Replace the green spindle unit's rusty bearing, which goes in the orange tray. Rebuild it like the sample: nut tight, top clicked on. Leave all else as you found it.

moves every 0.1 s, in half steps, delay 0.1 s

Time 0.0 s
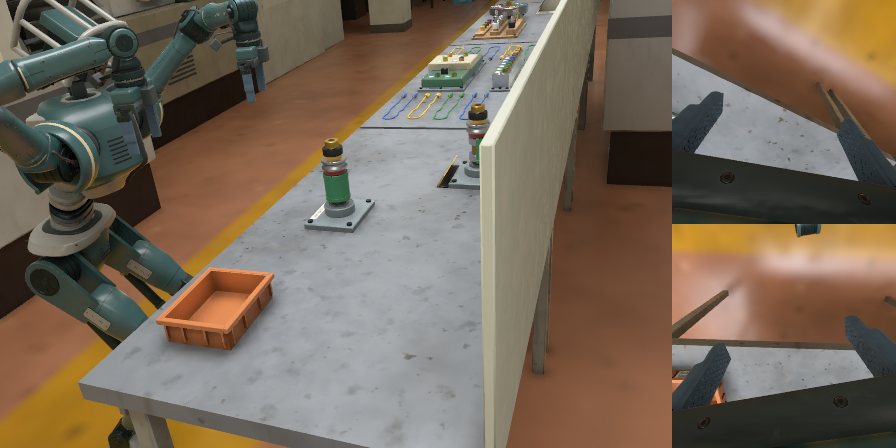C526 R385601570500600499511501599110e323559531 L436600654500600499512501599110e392559714

hold
R500496500 L500496500
R500484500e500484500 L500484500e500484500
R500468500e500466500 L500468500e500466500
R500454500e500456500 L500454500e500456500
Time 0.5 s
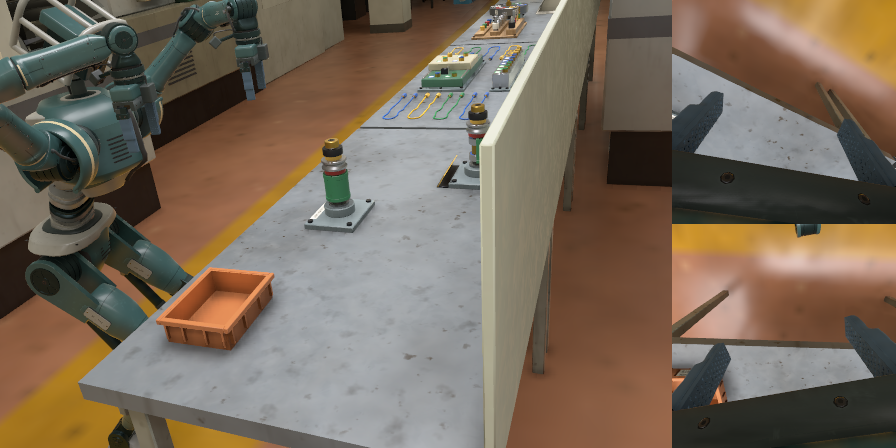C526 R385598570500600499511501599110e323558531 L436598654500600499512501599110e392557714

R500446500e501454503 L500446500e499454497
R500450500e501454503 L500448500e499456497
R500456500e500456500 L500456500e500456500
R500460500e500458500 L500460500e500458500
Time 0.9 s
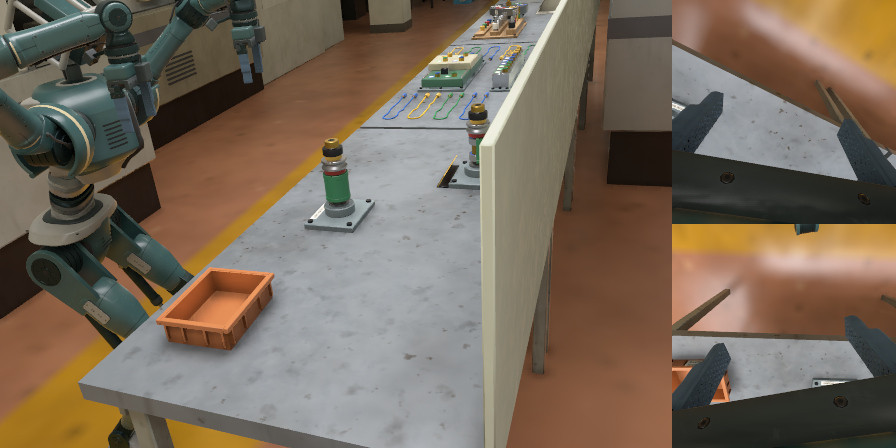C526 R385588570500600499511501599110e323548531 L436587654500600499512501599110e392548714

R500460500e500458500 L500460500e500458500
R500460500e500458500 L500460500e500458500
R500460500e500458500 L500460500e500458500
R500466500e499460497 L500466500e501460503
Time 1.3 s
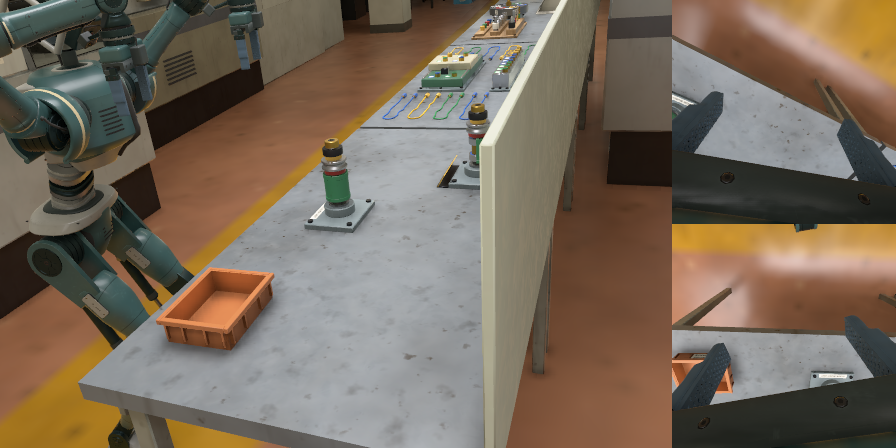C526 R385579570500600499511501599110e323539531 L436578654500600499512501599110e392539714

R500480500e500474496 L500482500e502472504
hold
hold
hold
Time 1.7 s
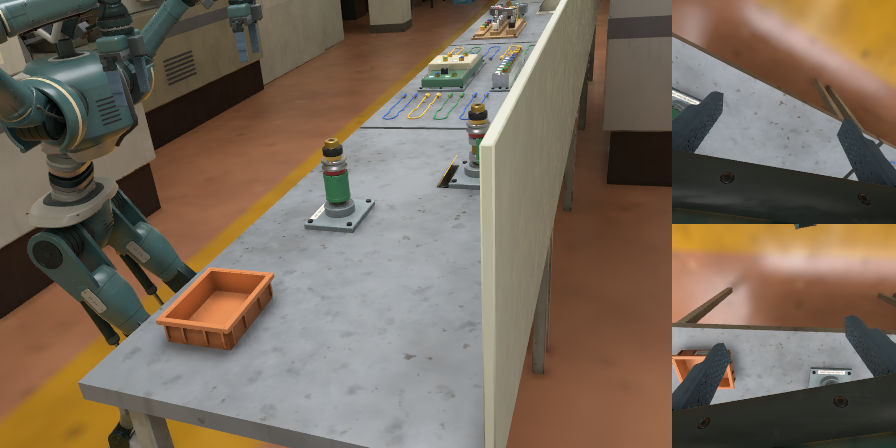C526 R385575570500600499511501599110e323533531 L436575654500600499512501599110e392533714

hold
hold
R500500500500546500500 L502500505500490496500
R500500500500592500500 L505502512500474488500
R499498502500612500500 L510504524493452480500
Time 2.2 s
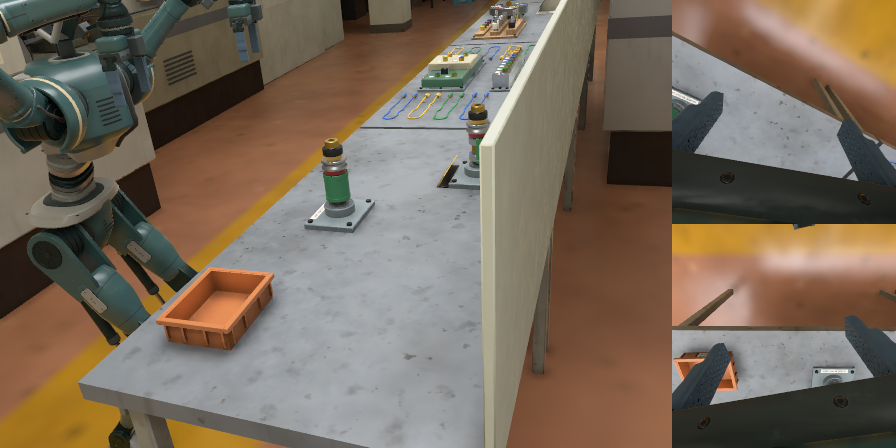C526 R385575570500600500523500597110e322533531 L436575654501600500509500600110e391533715

R499498502500612500500e482476524 L512506532486432472500
R500498500500614500500e491488511 L514508540478418467500e450476564
R500500500500614500500e500500500 L516508541471414465500e445478565
R500500500500614500500e500500500 L516508541460414468500e456500574
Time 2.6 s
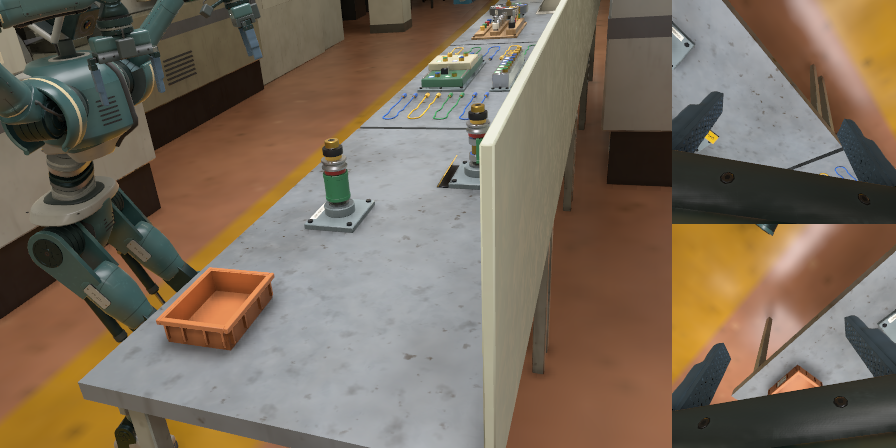C526 R385575570500600500587500549110e319528536 L439576661521598495465512593110e384529725

R500500500500612500500e500500500 L516508541452416471500e470522582
R500500500500612500500e500500500 L516508541446418474500e475536585
R500500500500612500500e500500500 L515504538439422477500e477546581
R500500500500614500500e499500502 L513504537432428482500e479558582
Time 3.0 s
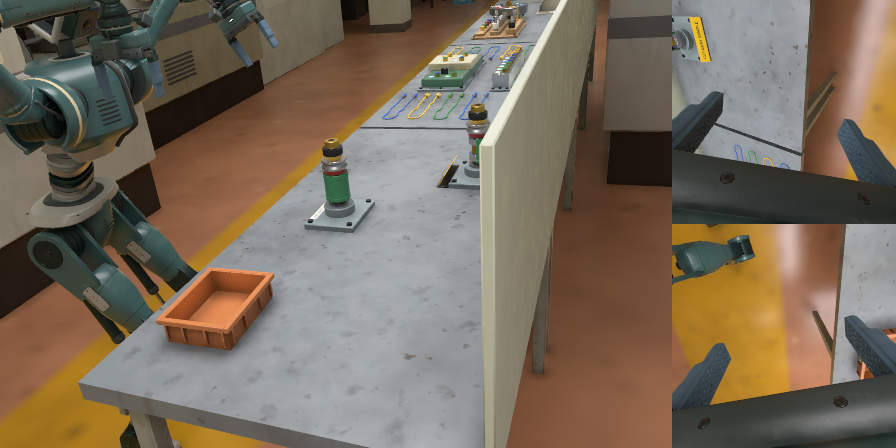C526 R385575570500600500595500468110e319528536 L442578670548587486426548546110e377532742

R500500500500614500500e501502498 L514506540427432484500e478566579
R500500500500614500500e500498500 L514504540420436487500
R500500500500614500500e500500500 L513502537415442491500
R500500500500614500500e502500501 L512504536412448496500
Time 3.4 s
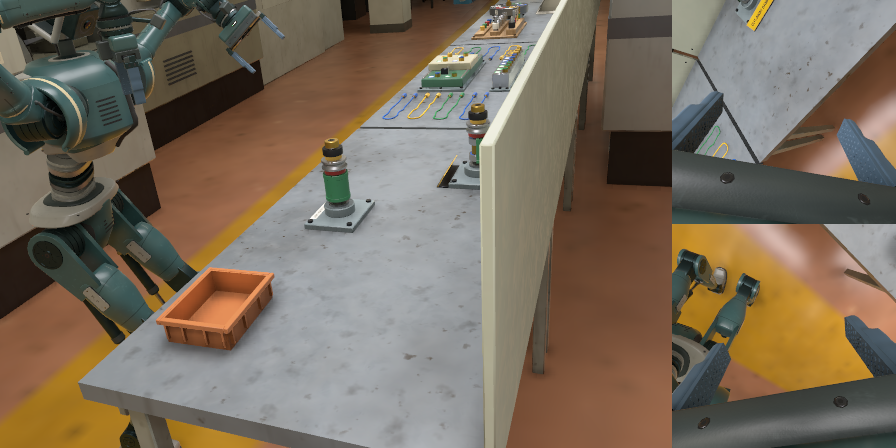C526 R385575570500600500541500409110e319528536 L445579678568568473426563476110e371545759

R500500500500614500500e502500501 L511504538410456500500
R500500500500612500500e501498503 L510502535413464504500
R500500500500614500500e503500499 L507502532419472505500
R500500500500614500500e501498503 L506500522440480505500
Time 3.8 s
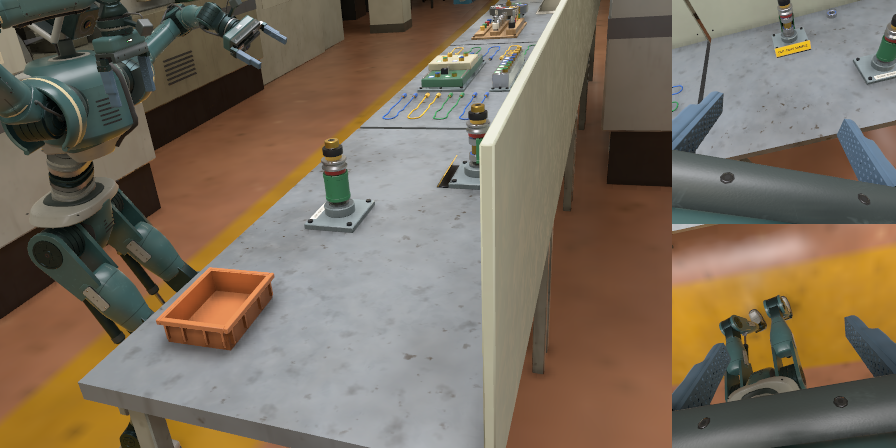C526 R385575570500600500459500409110e318528536 L447579686579546460444529422110e364562771

R501500498500606500500e501498503 L504500514461488503500
R501500498500566500500 L502500505483496502500
R500500500500526500500
L502500501500500500500
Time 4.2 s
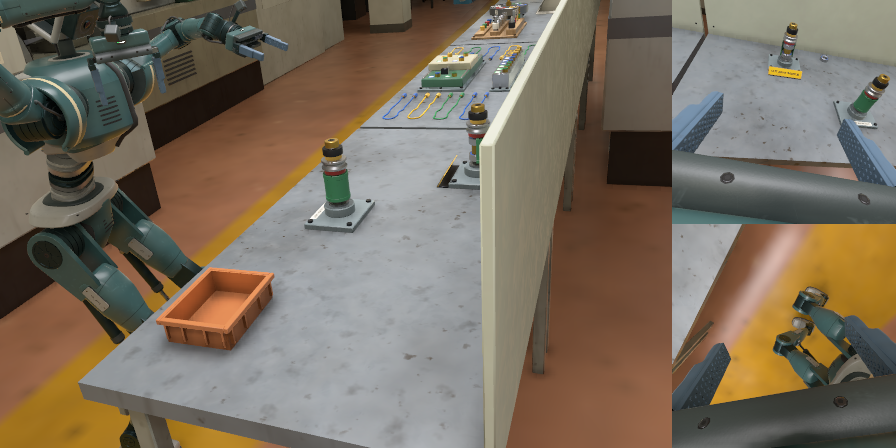C526 R385575570500600500410500457110e318527537 L448579689582534455452500412110e359570775

hold
L500500500
B503503495
B509507485
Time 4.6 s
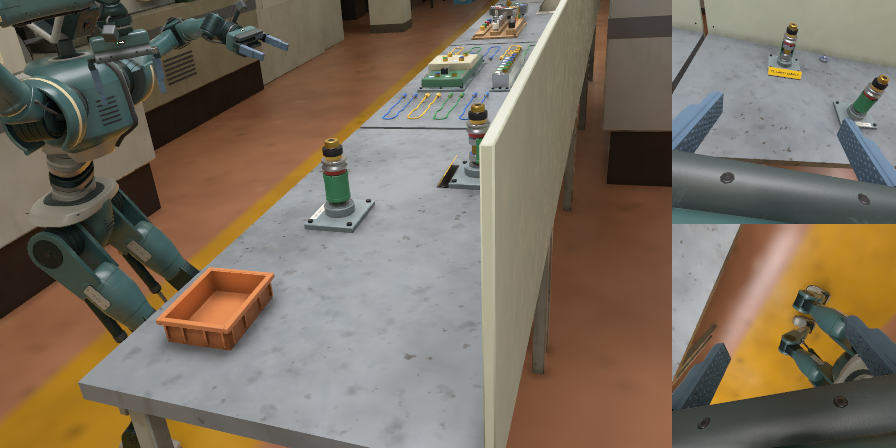C526 R385575570500600500409500459110e318527537 L448579689582534455452500412110e359570775

B516512473
B522516463
B528520454
B534524444
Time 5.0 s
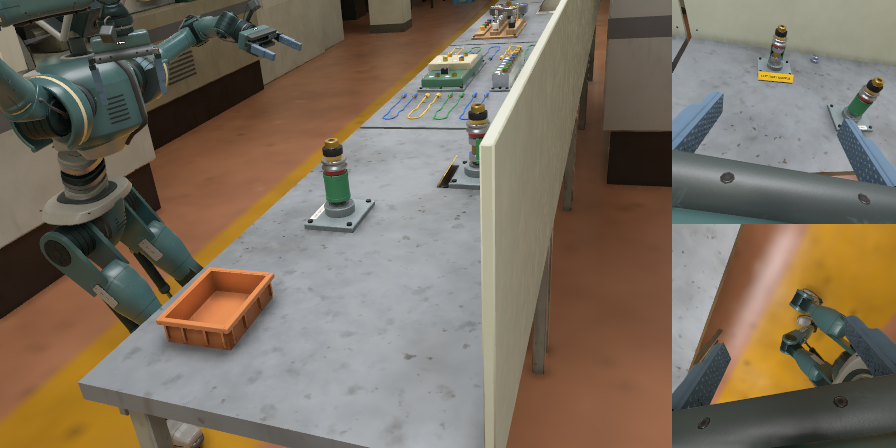C526 R386575569500600500406500466110e317527541 L459579682578534448444500417110e375570775

B539527437
R503500499 B542530431
B546532425
B548533422
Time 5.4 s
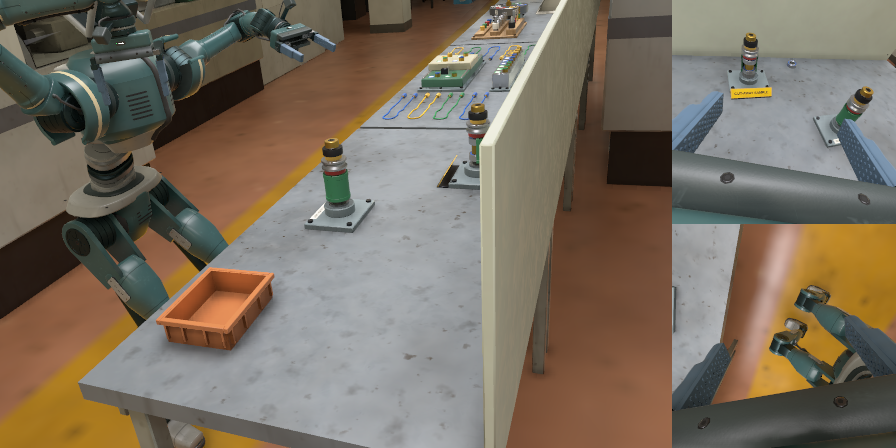C526 R388575566500600500401500485110e315527551 L482579663566534433429500429110e415570771

B549533421
B549533420
B549533421
B547532424
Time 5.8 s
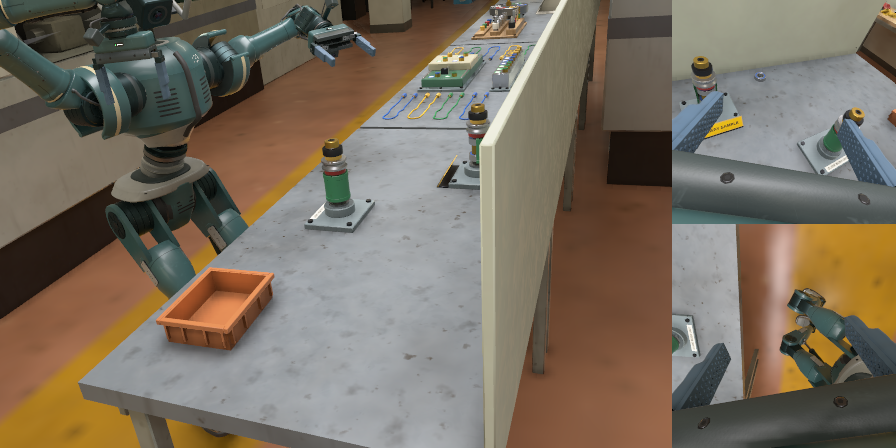C526 R390575562500600499400500509110e315527565 L504579634549534420414500448110e464570755

B544530428
B541528433
B536525441
B531522449
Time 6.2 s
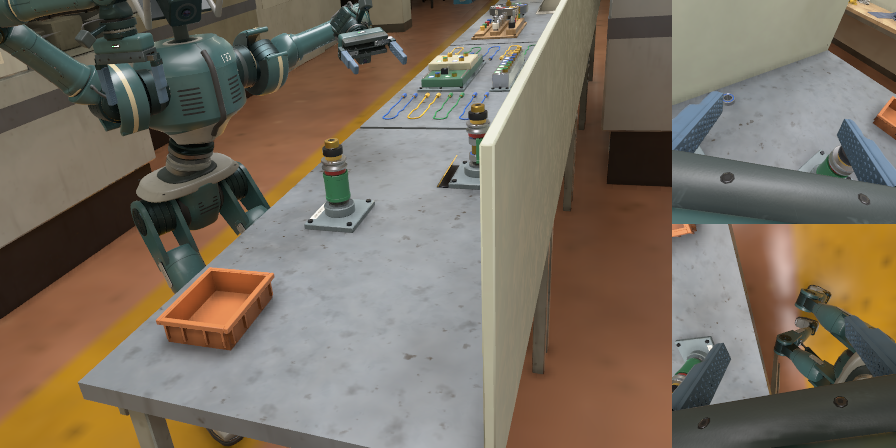C526 R391575558500600499404500530110e318527577 L518579604531534411406500467110e505570730

B525519457
B519514468
B512509479
B506505489
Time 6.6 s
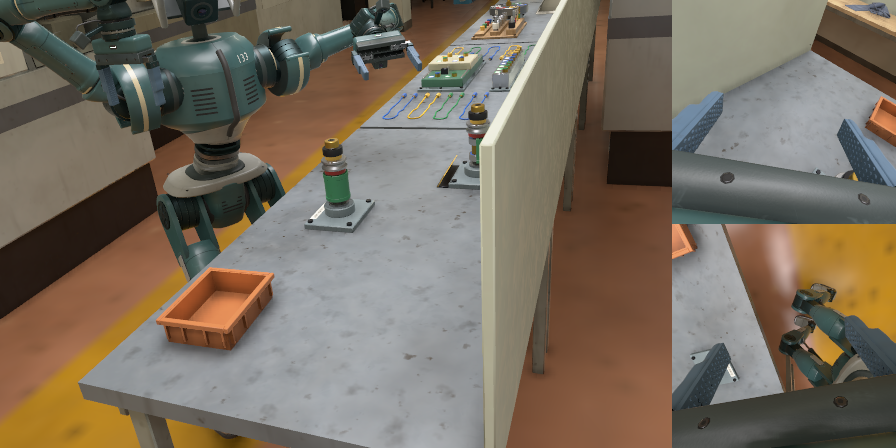C526 R391575556500600499409500541110e321527584 L523579587520534408402500478110e527570712

hold
hold
hold
hold
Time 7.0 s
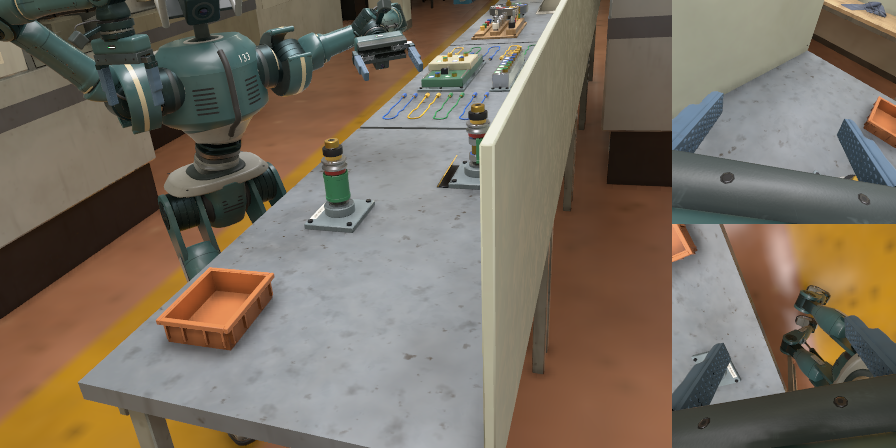C526 R391575556500600499409500542110e322527585 L522579586519534408402500480110e529570709

hold
R510504503500502500460 L488500498502500501460
R522512506500504500460e512500484 L473504491508502502460
R541528509500506500461e521504466 L451514486517504503460
R556544511501510498500e535506455 L435524481525506505460
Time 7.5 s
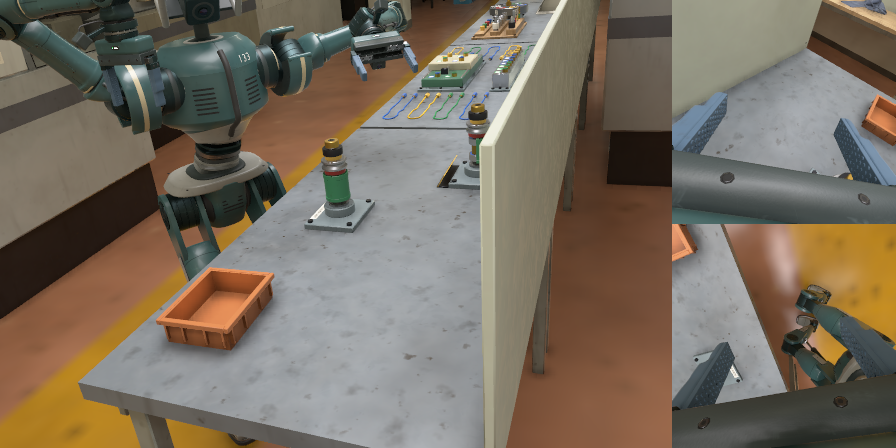C526 R393576557500600499410500543097e323527583 L520580585519537409402500480099e530568707

R569558516501516498500e548506447 L426532481534508505465
R573564516500520500500e556510442 L429534483535508506500
R574568519500522500500e564514440 L431536484535508506500
R574568519501522498500e568520440 L433536485534508505500
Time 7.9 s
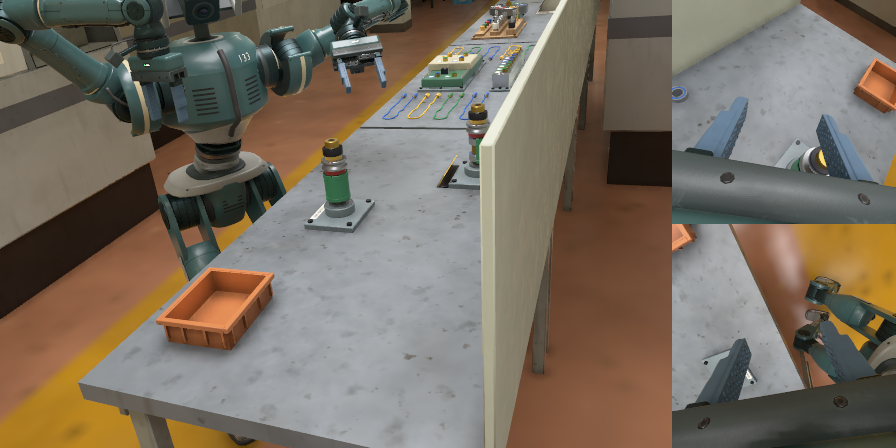C526 R406587560500600499415500552067e333528572 L505586581512556418401500485063e529555695

R571564517501518498500e568522444 L428538485535508504500
R561556514501514498500e563524453 L431538484530508503500
R544542511501510498500e547520467 L445534487521506503500
R526526508e527514481 L467528493512502502500
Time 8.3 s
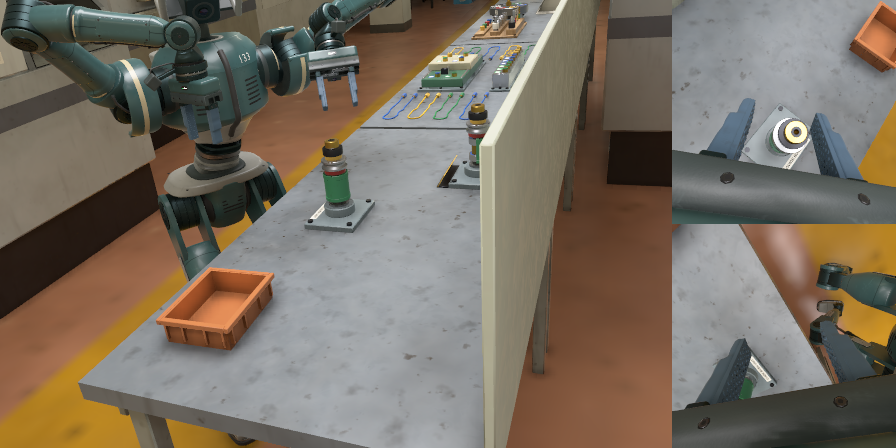C526 R421601563500600500422500563067e347532561 L490594578506575434400500491055e525544678

R513512505500502500500e512508491 L483520497
L494516499
L500510500500502500500
hold
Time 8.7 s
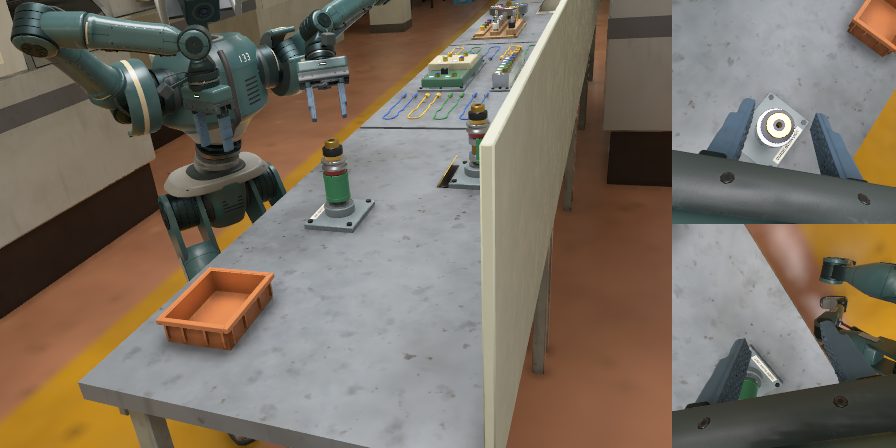C526 R424604564500600500424500565067e352534558 L485599577505579438400500492055e524543672

hold
hold
R489500499 L500508500500500500496
R476500498e473518491 L498520499
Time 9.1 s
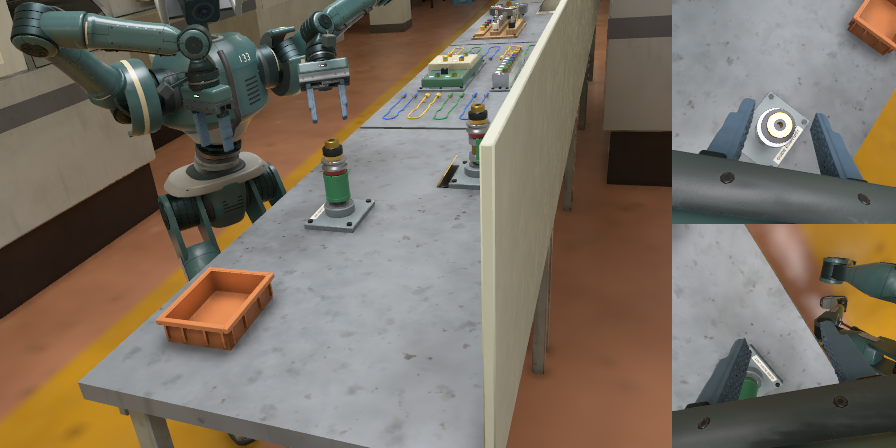C526 R424604564500600500424500565067e351534558 L485599577504579438400500492054e524543673

R455500498e451532486 L497536498
R436500496e431534493 L496548495500500500496
R419500493e415534507 L498548496
R412500494e407542514 L498538499
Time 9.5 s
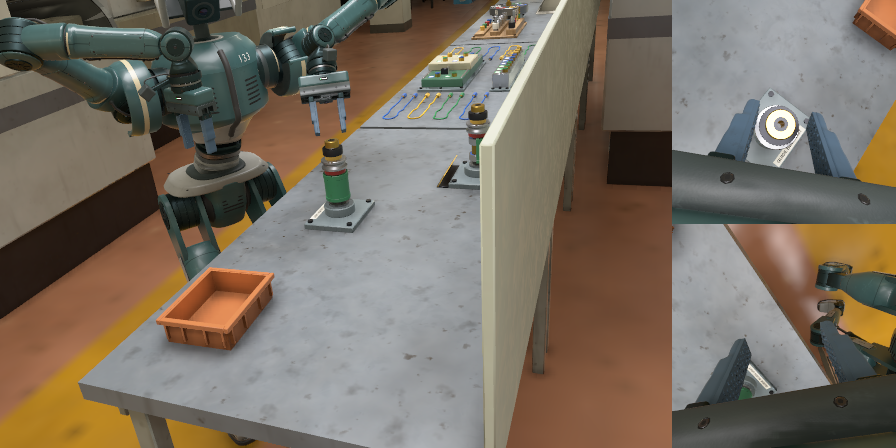C526 R414604563500600500424500565067e341539557 L485608576505579439400500492047e525545670

R415500496 L500528500
R426500497 L500520500500500500460
R448500498 L500510500500500500460
R469500498 L500504500500500500462
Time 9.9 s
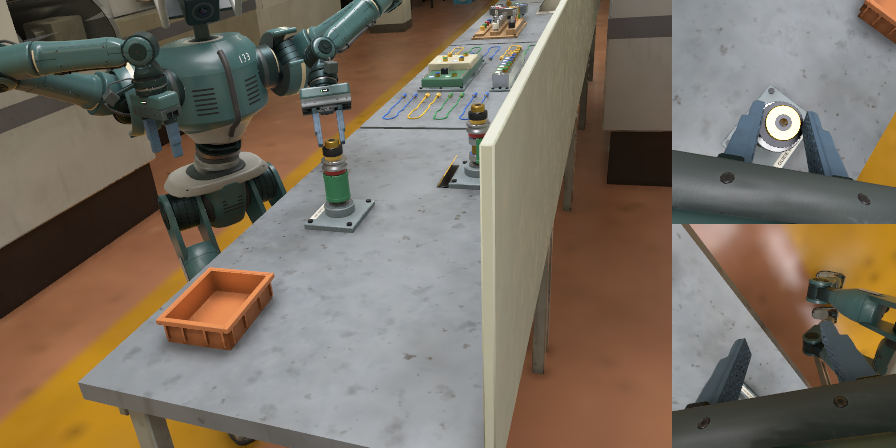C526 R397604563501600500424501565067e323549560 L485613576504579439400500492033e525547667

R485500498 L500500500
R496500500
hold
hold
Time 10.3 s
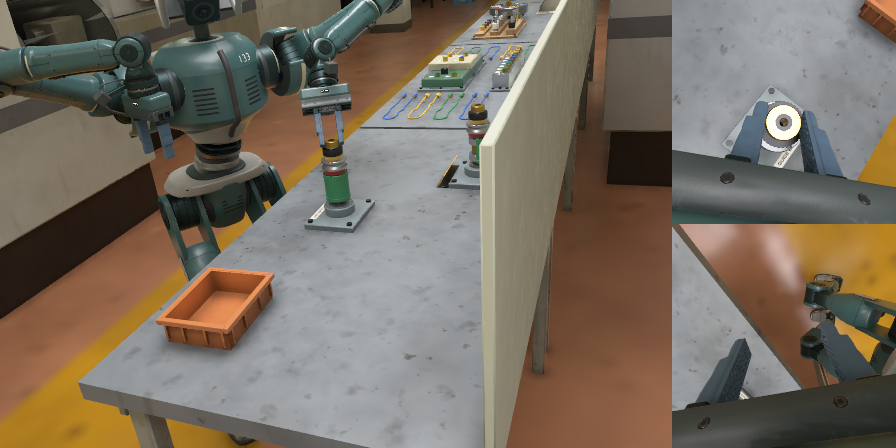C526 R394604563500600500424500565067e319552562 L485613576505579439400500492031e526547667

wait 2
L500492500
L500482500
L500470500
L500458500e490480513
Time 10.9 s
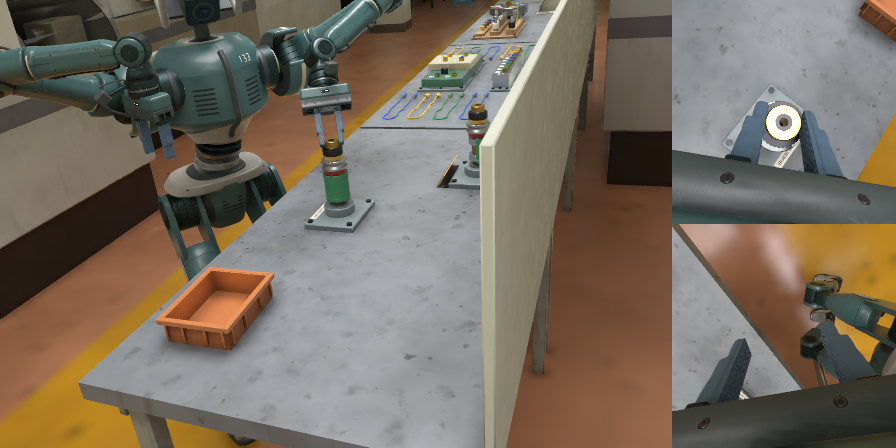C526 R394604562500600500424500565067e319552562 L485613576504579439400500492031e525547667

L503458502
L515458497
L550476494
L581502491
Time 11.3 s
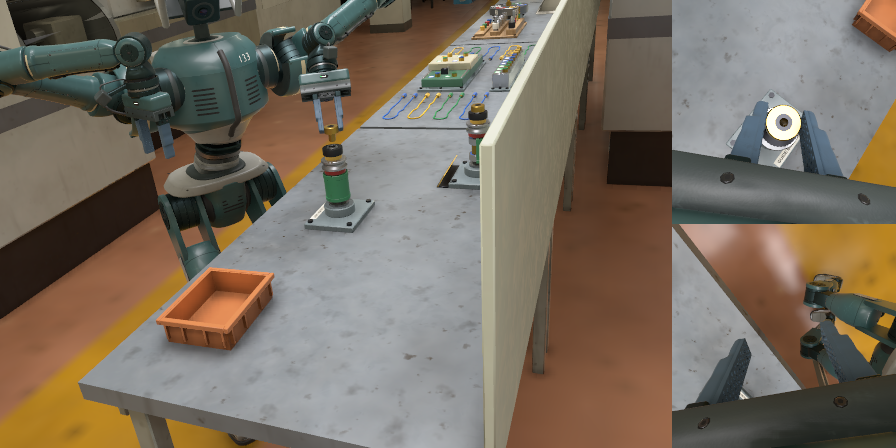C526 R394604562500600500424500565067e319552562 L486604576505579439400500492031e524544671

L596532488
L595552490e521540519
L588562490e519542511
L587566489e524558507
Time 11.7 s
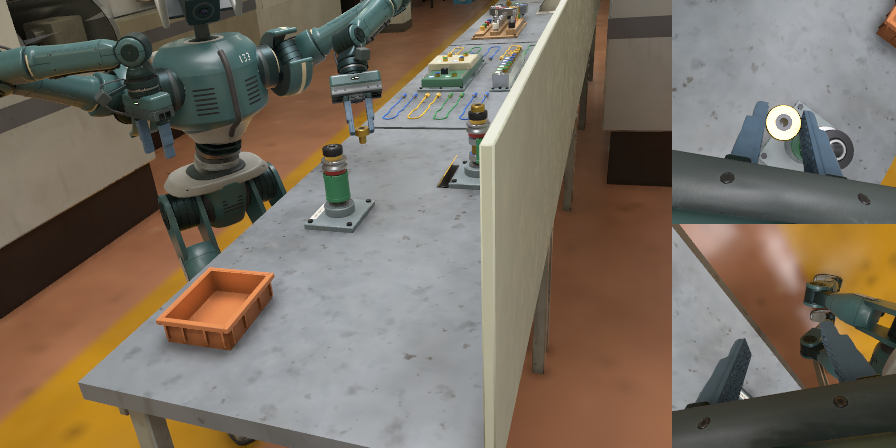C526 R394604563500600500424500565067e319552562 L505609573504579439400499492031e529552676

L581572491e521560503
L578576491
L574580491
L567582492e512552491
